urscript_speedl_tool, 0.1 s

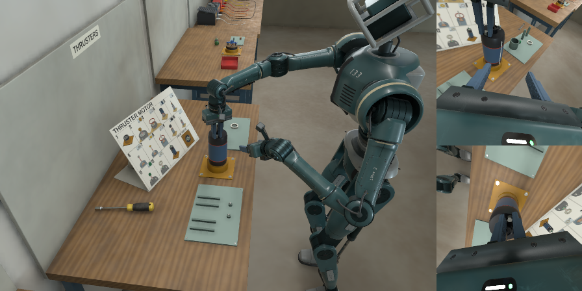R -3 786 1119, 0 100 0, -91 0 -42, 15. L 131 775 1031, -37 50 78, 90 1 43, 75. Base. Camera 990, 0 60 80, 100 0 0

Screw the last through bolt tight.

speedl(in_tool([0.004, 0.012, 0.000, 0.00, 0.00, 1.27]), a=5) # right
rq_move(221) # right
speedl(in_tool([0.000, 0.000, 0.000, 0.00, 0.00, 0.00]), a=5) # left
rq_move(80) # left
set_base([0.000, 0.000, 0.00])
